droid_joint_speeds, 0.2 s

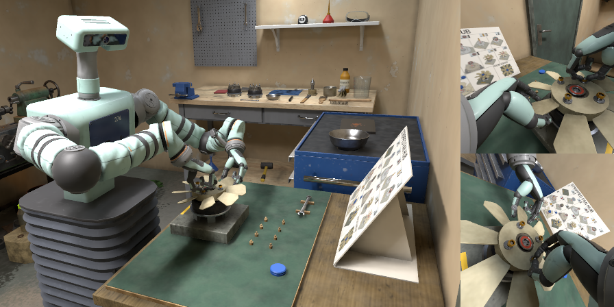R joints 85 52 -72 127 79 -84 92, 432 -36 134, 0 0 -100, 86 51 0, 0, tips 14 30 90, 16 48 92, 6 37 53. L joints 38 42 -23 115 92 -78 63, 463 75 120, -26 -59 -76, -92 40 0, 20, tips 13 -16 105, 13 -62 106, 5 -36 61. Torso joints 245. Base. Camera 885 -912 583, -37 87 -32, 93 37 -4

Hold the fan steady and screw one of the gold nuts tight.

[-0.11, 0.10, 0.11, -0.07, 0.04, 0.40, -0.86, 0.98, -0.003, -0.031, 0.011, -0.004, 0.032, 0.014, 0.000, 0.000, 0.000, 0.00, 0.00, 0.00, 0.00, 0.00, 0.00, 0.00, 0.77, 0.000, 0.000, 0.000, 0.000, 0.000, 0.000, 0.000, 0.000, 0.000, 0.000, 0.000, 0.000, 0.00]
